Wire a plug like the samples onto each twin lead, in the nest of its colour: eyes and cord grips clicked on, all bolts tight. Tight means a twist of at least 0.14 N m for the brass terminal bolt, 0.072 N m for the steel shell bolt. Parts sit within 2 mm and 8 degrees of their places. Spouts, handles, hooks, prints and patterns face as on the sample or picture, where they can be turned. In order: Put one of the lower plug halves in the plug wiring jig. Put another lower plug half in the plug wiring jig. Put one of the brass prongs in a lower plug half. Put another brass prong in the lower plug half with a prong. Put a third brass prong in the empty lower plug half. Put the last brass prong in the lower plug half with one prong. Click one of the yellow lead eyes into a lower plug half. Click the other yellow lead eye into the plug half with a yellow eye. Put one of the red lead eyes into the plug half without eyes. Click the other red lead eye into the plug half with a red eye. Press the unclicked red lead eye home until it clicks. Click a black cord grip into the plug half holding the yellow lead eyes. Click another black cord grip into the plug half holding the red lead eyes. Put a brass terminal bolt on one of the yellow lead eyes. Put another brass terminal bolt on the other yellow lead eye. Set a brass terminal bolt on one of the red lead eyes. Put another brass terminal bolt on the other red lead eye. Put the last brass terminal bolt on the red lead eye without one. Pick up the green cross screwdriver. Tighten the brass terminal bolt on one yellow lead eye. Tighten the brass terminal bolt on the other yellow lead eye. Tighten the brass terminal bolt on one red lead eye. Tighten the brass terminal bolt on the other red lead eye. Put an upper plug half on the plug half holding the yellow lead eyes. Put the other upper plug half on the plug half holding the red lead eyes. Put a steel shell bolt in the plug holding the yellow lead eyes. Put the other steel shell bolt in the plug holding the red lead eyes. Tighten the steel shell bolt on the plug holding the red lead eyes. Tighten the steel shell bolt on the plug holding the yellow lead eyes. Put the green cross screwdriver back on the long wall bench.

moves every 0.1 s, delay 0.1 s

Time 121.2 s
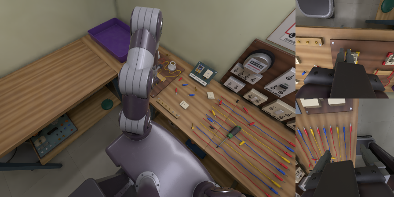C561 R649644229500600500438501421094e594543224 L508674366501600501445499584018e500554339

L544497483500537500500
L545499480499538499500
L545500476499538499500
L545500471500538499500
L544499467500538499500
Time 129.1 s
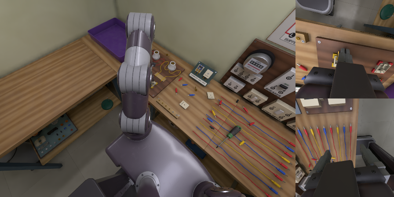C561 R649644228500600500438501421094e594543224 L499680374501600501429500571003e495560345

hold
L499500499
L499501499
hold
L499501499
L499502499
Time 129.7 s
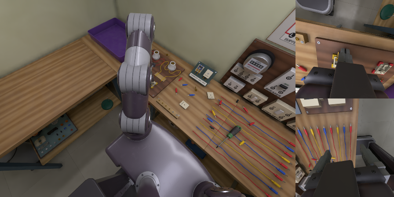C561 R649644228500600500438501421094e594543224 L499681373501600501429500571003e495560346

hold
L500501499
hold
hold
L499499500
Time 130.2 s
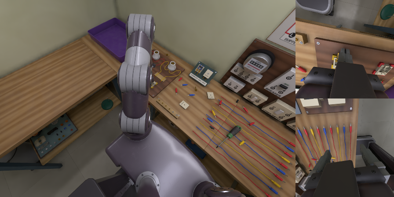C561 R648644228500600500438501421094e594543224 L499682373501600501429500571003e495561346

hold
hold
hold
L499499499500500500510
L499499499500500500506
hold
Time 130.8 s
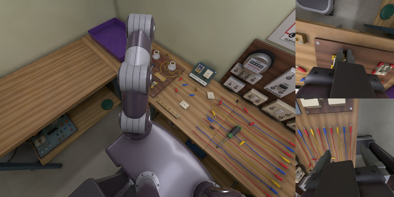C561 R649644228500600500438501421094e594543224 L499682374501600500429500571013e495561346

hold
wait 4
L500493499
L502486499500502500500
L511480500500509500500
L522479501500518500509
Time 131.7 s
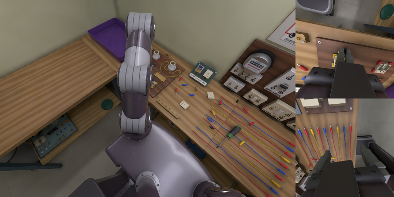C561 R648644228500600500438501421094e594543224 L500679373501600500430500571009e496559344

L534484502500527500500
L541492502500533500500
L544497502500536499500
L546499502499537499500
L546500502500537499500
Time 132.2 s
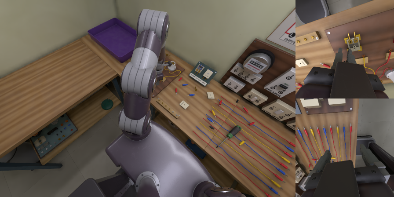C561 R648644229500600500438501421094e594543224 L518672375500600500475500597018e506556340

L546500502500537499500
L545500502500536499500
L545500502500537499500
L546500502500537499500
L546500502500536499500
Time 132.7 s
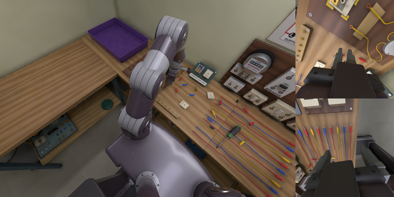C561 R648644228500600500438501421094e594543224 L544672376500600500544500590018e521561339

L545500503500536499500
L545500503500537499500
L545500502500537499500
L545501502500536499500
L541503502500532499500
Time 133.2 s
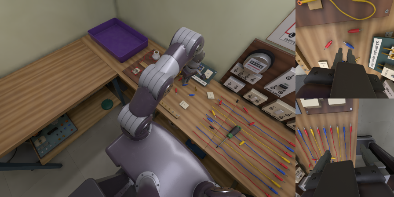C561 R648644228500600500438501421094e594543224 L569672377499600500591501541018e534570338

L534506502500528499500
L525510502500521499500
L516513501500514499500
L507512500500507499500
L502509500
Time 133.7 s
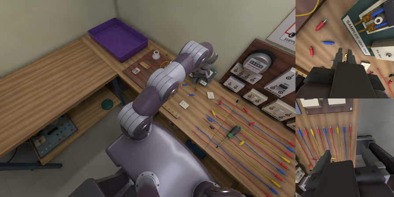C561 R648644228500600500438501421094e594543224 L586677378499600500600501495018e543582339

hold
hold
hold
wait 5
L499500500
hold
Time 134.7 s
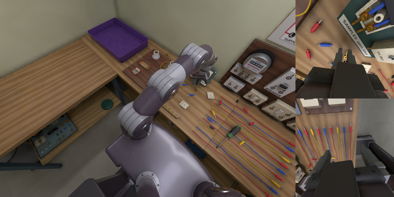C561 R648644228500600500438501421094e594543224 L587679378500600500600500493018e544584339

hold
L502503499500501499500
L505508498
L506511497500501500500
L504512498501502500500
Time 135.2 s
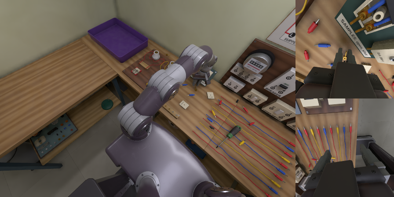C561 R648644228500600500438501421094e594543224 L588681378501600500600499492018e545586339

L502511499
L500508499
L499504500
L499502500500500500482
hold
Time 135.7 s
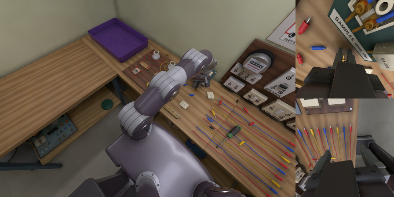C561 R648644228500600501438501421094e594543224 L590686377501600501600500491018e546590339

hold
hold
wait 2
L498496500
L497488500500499500500
L492476501500495500500
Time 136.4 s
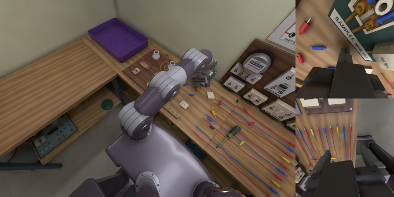C561 R648644228500600500438500421094e594543224 L589685377500600501600500491003e546590339

L483469503500490500500
L466473506499481500500
L451482509499472500500
L443490511500467500500
L441496511500465501500
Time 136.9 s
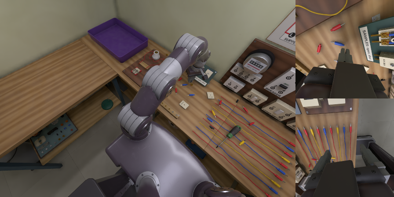C561 R648644228500600501438501421094e594543224 L573673381501600501597498525003e537575340

L441499511499465501500
L441499511499465501500
L440499511500465501500
L441499511500465501500
L441499511500465501500
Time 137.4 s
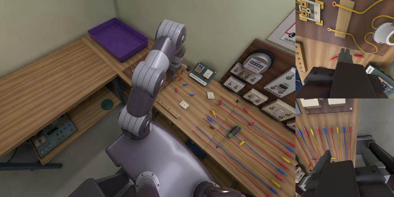C561 R648644228500600501438501421094e594543224 L541673387501600500560499580003e520566344

L441499511500465501500
L441500510500465501500
L441500511500465501500
L440500511500465501500
L441499511500465501500
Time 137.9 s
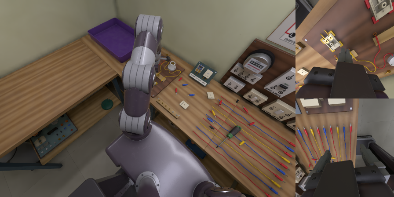C561 R648644228500600501438501421094e594543224 L509673393501600500498500600003e502563348

L442499510500466501500
L445500510500467501500
L451501509500471501500
L458502508500475501500
L468506506501481501500
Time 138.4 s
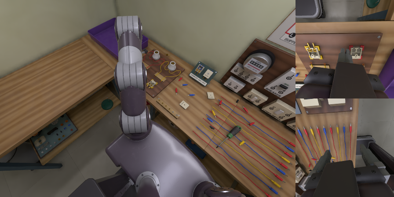C561 R649644228500600500438501421094e595543224 L481673398501600500442501581003e485565351

L477508504501487501500
L487508502500493501500
L496507500
hold
L500500499
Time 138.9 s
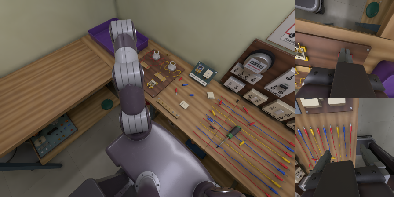C561 R649644228500600500438501421094e595543224 L472677400500600500429500570003e479570353

hold
hold
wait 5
L500501499
L501502499
L500502499
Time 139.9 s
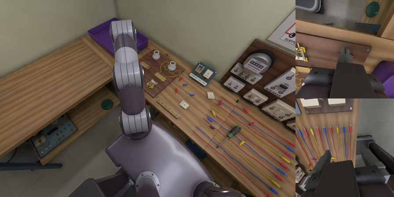C561 R649644228500600500438501421094e595543224 L472678400500600500429500570003e479570354

L500503499
L500503499
L500502499
L499501499
L499501499501500500500
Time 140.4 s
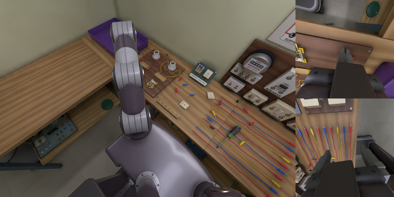C561 R649644228500600500438501421094e595543224 L473680400500600500429500570003e479571354

hold
L500500498
hold
L500500499
L500500499
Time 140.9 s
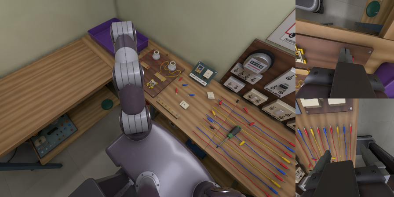C561 R649644228500600500438501421094e595543224 L473680400500600501429499570003e479571354

L500500499
L499501499
L499502499
hold
L500500499
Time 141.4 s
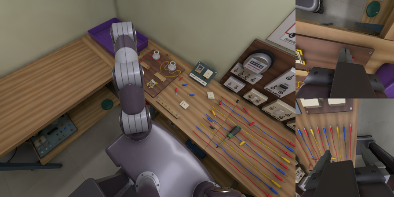C561 R649644228500600500438501421094e595543224 L472682400500600501429499570003e479572355

L500500499
hold
hold
L500499499500500500510
L500499499500500500506
hold
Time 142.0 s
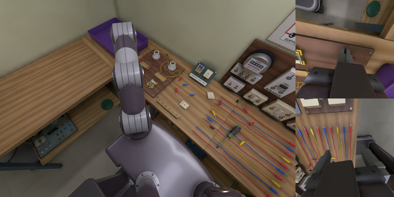C561 R649644228500600500438501421094e595543224 L473682400500600501429499570012e479572355

hold
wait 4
L499494499
L499487499
L500479499
L500473499
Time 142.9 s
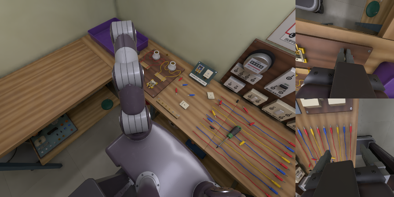C561 R649644228500600500438500421094e595543224 L472678400500600501429499570009e479571354

L500473500
L500478499
L499485499
L499490500
hold
